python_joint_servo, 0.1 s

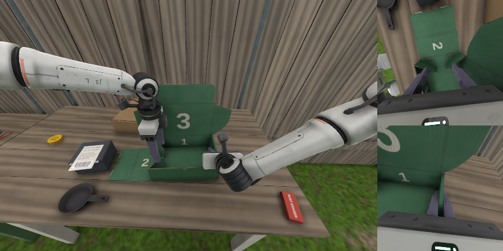R joints 104 22 -133 122 -156 71 -55, 529 -100 31, 80 4 -60, 4 -100 -1, 9. L joints 118 24 -124 93 -64 69 -33, 479 124 86, 0 0 -100, 100 1 0, 79. Torso joints 289. Base. Camera 152 2 471, 78 1 -62, 2 -100 0
right.servo_j([1.821, 0.383, -2.320, 2.129, -2.722, 1.247, -0.954])
right.gripper.move(0.009)
left.servo_j([2.060, 0.419, -2.156, 1.625, -1.112, 1.212, -0.571])
left.gripper.move(0.079)
torso.move(0.289)
base.move(0.000, 0.000, 0.000)

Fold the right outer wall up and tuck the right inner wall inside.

right.servo_j([1.823, 0.376, -2.315, 2.115, -2.682, 1.241, -0.965])
right.gripper.move(0.007)
left.servo_j([2.049, 0.419, -2.167, 1.634, -1.126, 1.193, -0.565])
torso.move(0.288)
